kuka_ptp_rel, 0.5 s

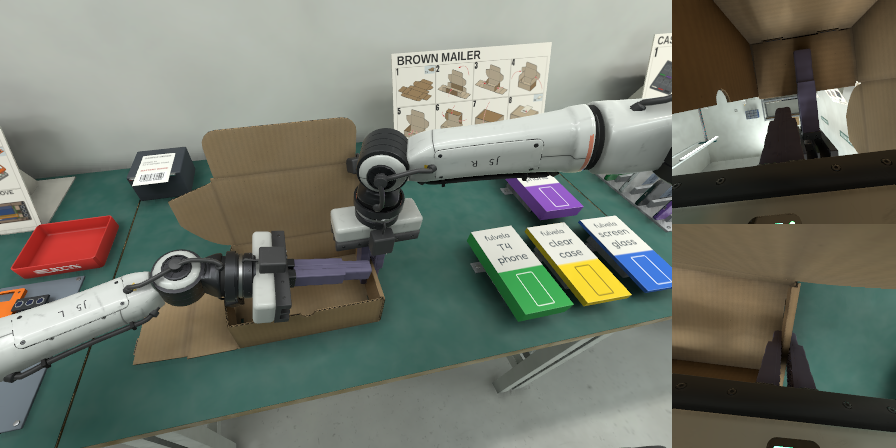R joints 92 29 -107 100 -92 74 -113, 446 -110 38, 1 0 -100, 6 -100 0, 8. L joints 50 40 -79 104 -47 23 -80, 406 -86 117, 6 -98 -20, 100 6 0, 0. Torso joints 351. Base. Camera 148 -10 518, 67 -9 -74, -13 -99 0

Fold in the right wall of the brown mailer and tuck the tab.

R: GRIP(0.0)
L: PTP_REL {A1 -0.06, A2 -4.12, A3 -1.02, A4 -2.60, A5 -1.59, A6 -1.64, A7 0.95}
